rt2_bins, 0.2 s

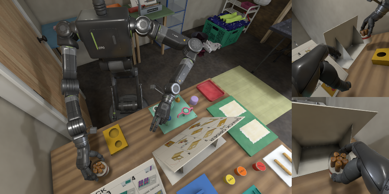R 705 -38 131, 27 46 -85, 96 -22 19, 65, tips 16 11 125, 23 97 127, 6 86 126, -10 42 56, -22 41 51. L 513 244 150, 40 -39 -83, -82 26 -52, 82, tips 15 3 123, 21 -95 126, 4 -94 125, -10 -38 59, -21 -37 54. Base. Camera 811 208 830, -58 0 -81, 6 100 -4

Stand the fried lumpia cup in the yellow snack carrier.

0 104 131 134 128 128 133 122 128 128 128 128 127 128 128 128 128 127 129 128 128 128 128 128 128 128 128 128 128 38 128 128 128 128 128 128 128 128 128 128 128 128 128 128 128 128 128 128
